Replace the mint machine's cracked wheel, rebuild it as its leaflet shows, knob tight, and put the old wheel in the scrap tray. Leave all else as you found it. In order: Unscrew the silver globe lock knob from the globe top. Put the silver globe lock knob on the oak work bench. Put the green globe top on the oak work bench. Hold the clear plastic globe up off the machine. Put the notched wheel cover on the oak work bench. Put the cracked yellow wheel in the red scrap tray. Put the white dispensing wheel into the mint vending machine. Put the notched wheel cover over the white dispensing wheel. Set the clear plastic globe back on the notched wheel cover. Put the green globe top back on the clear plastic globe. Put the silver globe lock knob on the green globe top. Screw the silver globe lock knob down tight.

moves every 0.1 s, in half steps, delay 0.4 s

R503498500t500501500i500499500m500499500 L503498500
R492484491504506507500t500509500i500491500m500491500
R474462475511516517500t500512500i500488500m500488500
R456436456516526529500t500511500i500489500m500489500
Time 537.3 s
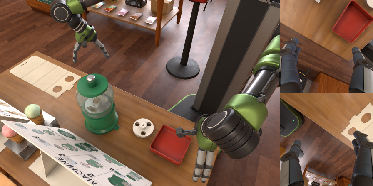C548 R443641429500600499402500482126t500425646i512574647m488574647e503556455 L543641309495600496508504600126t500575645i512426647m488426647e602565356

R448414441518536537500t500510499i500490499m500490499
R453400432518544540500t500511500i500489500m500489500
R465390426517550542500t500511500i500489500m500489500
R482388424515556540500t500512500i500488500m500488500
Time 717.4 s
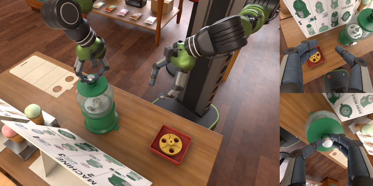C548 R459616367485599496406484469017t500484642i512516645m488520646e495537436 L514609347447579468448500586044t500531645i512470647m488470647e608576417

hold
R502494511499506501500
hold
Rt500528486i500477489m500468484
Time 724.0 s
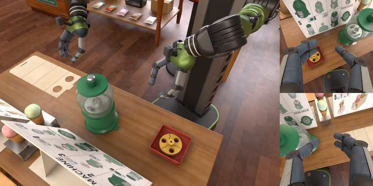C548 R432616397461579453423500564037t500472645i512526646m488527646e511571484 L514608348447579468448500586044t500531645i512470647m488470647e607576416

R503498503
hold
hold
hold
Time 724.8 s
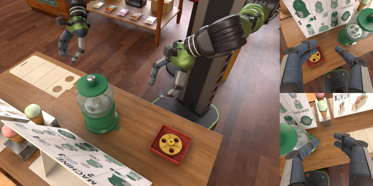C548 R432616398461579453423500563037t500472645i512526646m488527646e511571484 L514608348447579468448500586044t500531645i512470647m488470647e607576416

hold
hold
hold
hold
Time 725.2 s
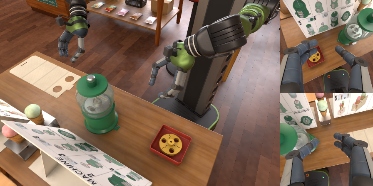C548 R432616398461579453423500563037t500472645i512526646m488527646e511571484 L514608348447579468448500586044t500531645i512470647m488470647e607576416

done
